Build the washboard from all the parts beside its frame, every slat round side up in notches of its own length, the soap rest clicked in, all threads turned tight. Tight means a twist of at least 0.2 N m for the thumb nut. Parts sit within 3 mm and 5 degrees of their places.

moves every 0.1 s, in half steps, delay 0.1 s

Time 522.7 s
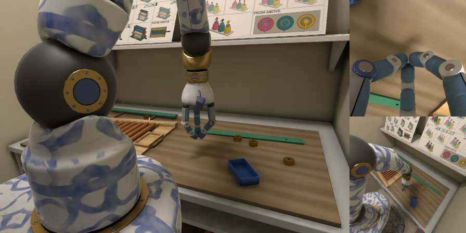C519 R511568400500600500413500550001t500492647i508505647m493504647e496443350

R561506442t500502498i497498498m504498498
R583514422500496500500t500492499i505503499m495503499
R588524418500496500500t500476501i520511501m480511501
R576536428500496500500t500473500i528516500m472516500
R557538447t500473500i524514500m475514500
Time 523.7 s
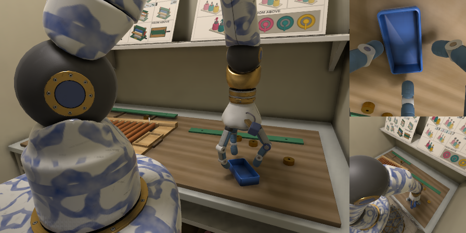C519 R535576378500600501412500547067t500458646i536521647m464521647e509446341

R504506500498486499500
R506514501501480498500
R504520500501486498500
R500520500500494500500
hold
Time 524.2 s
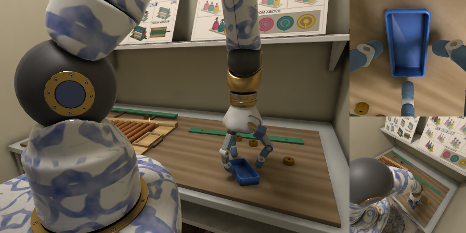C519 R536579378501600500407501537067t500458646i536521647m464521647e511448342

hold
Ri499499500m501500500
R500500500t500505500i495497500m504497500
hold
Rt500505500i495497500m504497500
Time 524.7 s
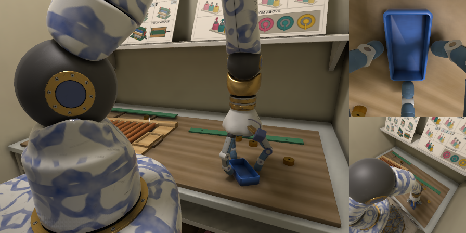C519 R536580378501600500407500537063t500460646i534520647m465520647e512449343

Rt500505500i495497500m505497500
Rt500505500i495497500m505498500
Rt500501500i499499499m501500500
Rt500504499i493496498m506497498
Rt500508497i488493495m511493496
Rt500512497i484491495m515491495
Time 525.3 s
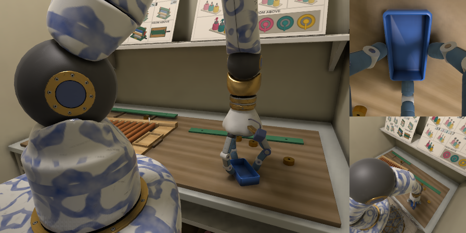C519 R536580378501600500407500537054t500464647i530517647m469518647e512449343

Rt500511497i485491495
hold
Rm513493496
Ri486492495
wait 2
R499484502
R494460506500502500500
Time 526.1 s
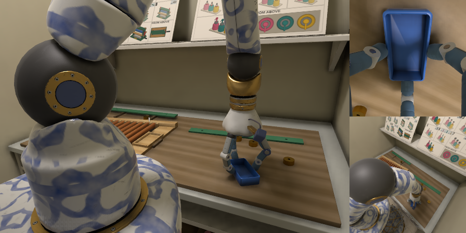C519 R536579378501600500407500537052t500465646i529517646m470517646e512448342

R475452521500506500500
R447458542500514500500i487491495
R432472558500518500500
R426482564500520500500
R424490563499520502500
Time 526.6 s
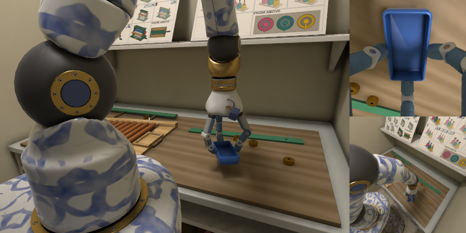C519 R523570389501600500412501548052t500465646i529517646m470517646e501443345

R423494565499520502500
R423498565502520501500
R424500563502520501500
R426502564500520500500
R424504563500520500500
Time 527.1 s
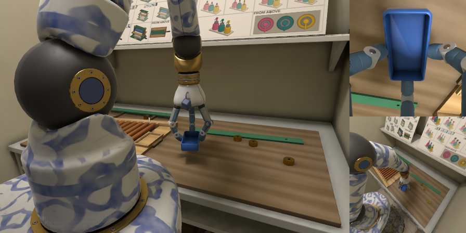C519 R502569406501600500423501564052t500465646i529517646m470517646e492444356

R423506565502520501500
R424506563502520501500
R424508563502520501500
R423510565502520501500
R431516560500518500500
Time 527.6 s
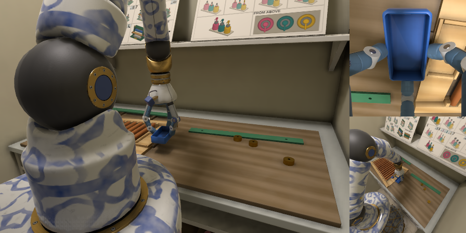C519 R484571422501600500434500576052t500465646i529517646m470517646e485448366

R437522552500516500500
R458518536502512501500
R480508516
R496500503
hold
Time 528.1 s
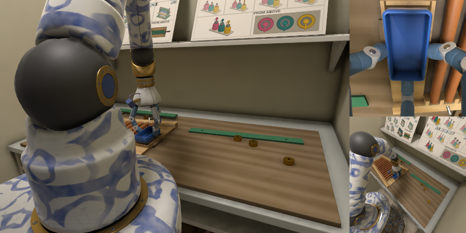C519 R472575431500600500443500582052t500465646i529517646m470517646e478454375

hold
hold
R502508501
R501514503499500502500t500508498i490493497m510495497
R499510502t500503499i497497499m503498499
R500504500t500499500i501500500m499500500
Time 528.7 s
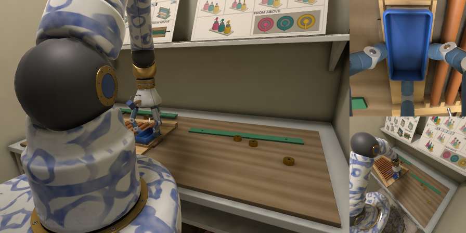C519 R472576431499600500443500582052t500465646i529517646m470517646e479455376

Rt500498500m499501500
Rt500498500i501501500m498501500
Rt500498500i502501500m498502500
Rt500497500i503501500m497502500
Rt500498500i503501500
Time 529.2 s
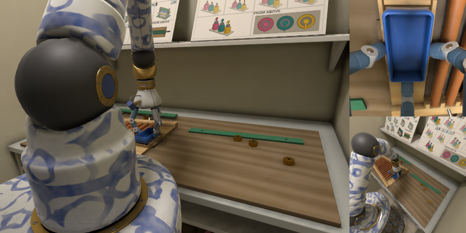C519 R472577431499600500443500582060t500461646i532519647m467519646e479455376

hold
Ri502501500
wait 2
R500486500
R499472497
R497472489
R494482485
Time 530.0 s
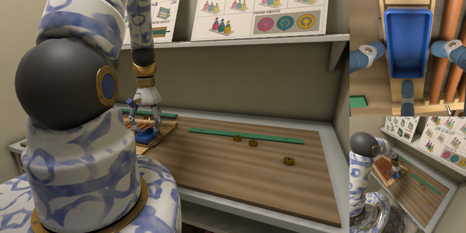C519 R472573431499600500443500582062t500461646i534520647m466519646e479453374

R494492490500502500500t500499500
hold
hold
Rt500502500i498499500m502499500
Rt500508500i493496500m507496500
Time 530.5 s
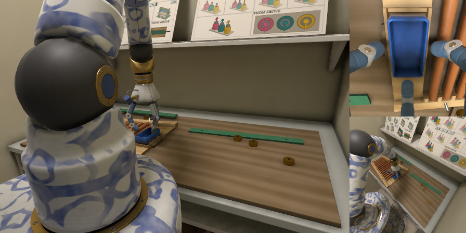C519 R471572429499600500443500582063t500460646i534520647m466519646e478452373

Rt500511500i490494500m510495500
Rt500511500i490494500m510495500
Rt500502499i496498499m504498499
Rt500501500i499499500m501500500
Rt500501500i498499500m501499500
Rt500506499i493496498m506496498
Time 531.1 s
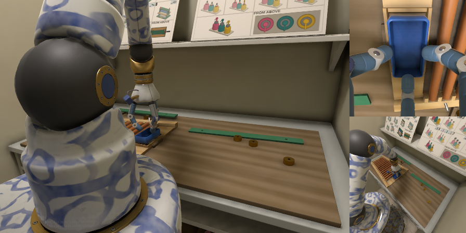C519 R471572429499600500443500582041t500470646i525514646m476514646e478452373

Rt500500501i499499500m501499500
Rt500501500i498499500m501499500
Rt500504499i494497498m505497499
Rt500501500i499500500m500500501
Rt500505499i495497498m505497498
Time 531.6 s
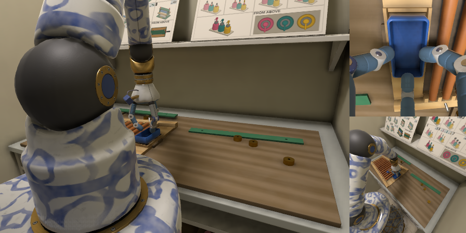C519 R471572429499600500443500582030t500475646i519511645m480511645e478452373

Rt500498501i504503501m497502501
Ri504502502m497502501
R501500498
R501508498
R500514500
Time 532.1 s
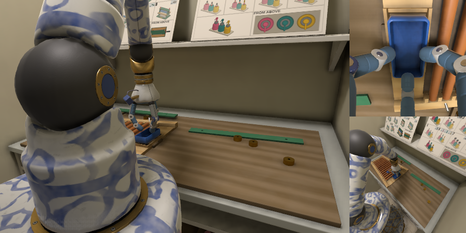C519 R471572429499600500443500583035t500474646i522513647m478513646e478452373

R500518500
R500520500
R502526501i500502500
R502528501
R502528501i499501500m501499499
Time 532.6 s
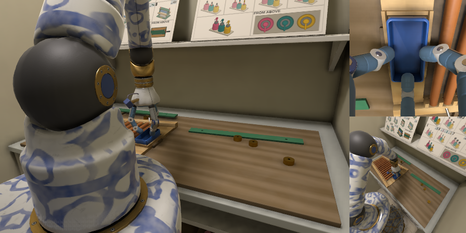C519 R471575429499600500443500582036t500473646i523512645m477513646e478453375

R502522501503500499500t500506499i492496498m509495497
R500498500503500499500t500512496i484490494m517490492
R499480502t500519492i475485487m524486486
R499476502t500495502i506504503m493504503
hold
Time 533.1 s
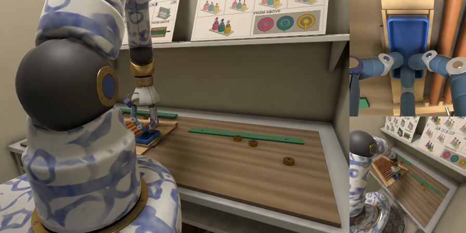C519 R471572429500600500443499582002t500487641i507503639m493503639e478452373

hold
Rt500495502m492505503
R504498505
R516490529505504496500i501500500
R533484557509508491500t500504500i498498500m503499500
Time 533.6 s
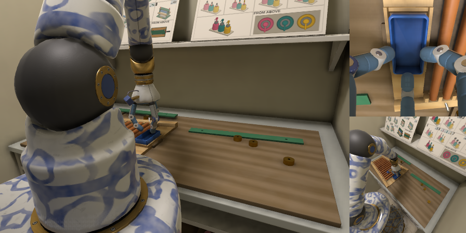C519 R473571431501600502444499583036t500473647i522513647m478513647e478452373

R545484580516512488500t500510500i493495500m508496500
R553488595519516485500t500506500i496498500m504498500
R556494601521516486500t500511495i485492493m515491493
R558498602521516486500t500502500i498499500m502499500
R560500603522516485500t500504501i498499501m503498501
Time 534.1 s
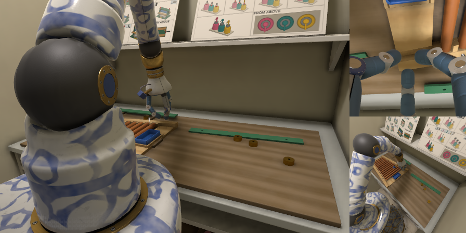C519 R485569453511598514454492588014t500484645i513508644m488507644e477457379

R556500601524516486500t500500502i501501503
R550504589522514489500t500507497i492495496m508495496
R541506570518510492500t500521487i473484481m527484480
R524504540510506494500t500503499i496497498m505497498
Rt500507497i491495495m510495494
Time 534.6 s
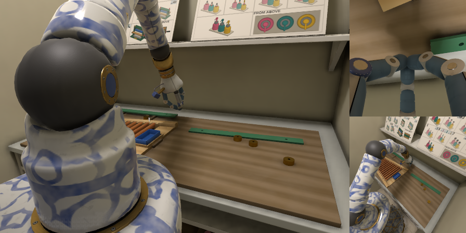C519 R498570477523593528464482591000t500492643i506503642m494502642e476470389

Rt500502499i497499498m504498498
Rt500495503i506504504m494504504
Rt500494503m493504504
R500500500m494504503 B500506500
B500515500
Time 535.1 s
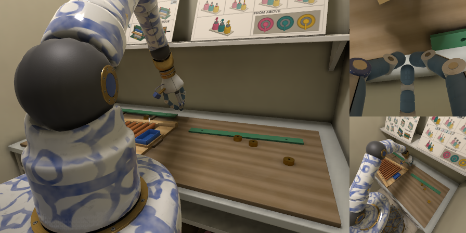C519 R498569477523593529464481591009t500487646i511506646m489506646e476470389

B500526499
B501535499
B501542499
B501546499
B500546499
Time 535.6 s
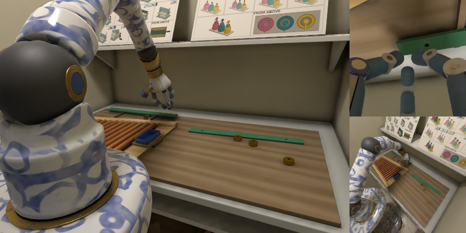C519 R481570485523593528464481591012t500486647i512507647m487507646e458470398

B500544499
B500538499
B501531499
B501521500
B500510500
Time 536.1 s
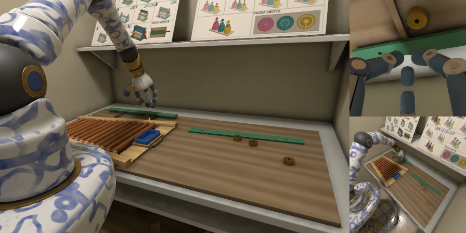C519 R465570493524593528464481592012t500486647i512507647m487507646e444470405

hold
hold
hold
hold
hold
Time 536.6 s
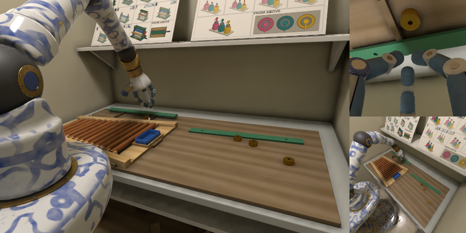C519 R464570493524593528464481592012t500486647i512507647m487507646e441470406

R499528502
R496552503
R496542503
R500514500
hold
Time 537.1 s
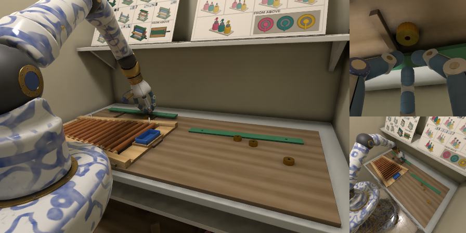C519 R464577494524593528464481592012t500486647i512507647m487507646e441474409

hold
R500510500502500501500
R498518499502502501500
R495516493500512500500
R487506486500524500500
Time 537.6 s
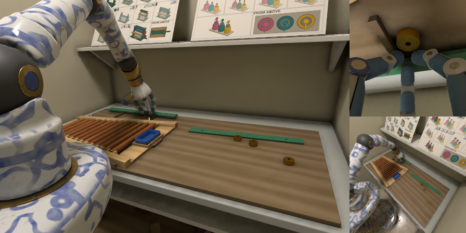C519 R464580493524593529466480592012t500486647i512507647m487507646e441475409

R481498485500532500500
R480498487499536502500
R478500490496536503500
R477500492496536503500
R473500495498536504500
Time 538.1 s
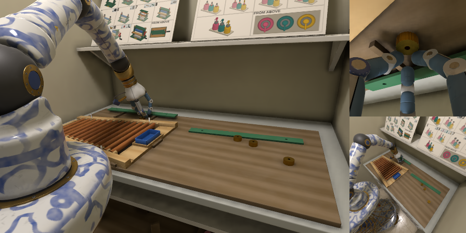C519 R459580490529594519495482598012t500486646i512507647m487507646e433477410

R472500496498536504500
R469500499497536505500
R467500502498536508500
R466500504498536508500
R468500505498534508500
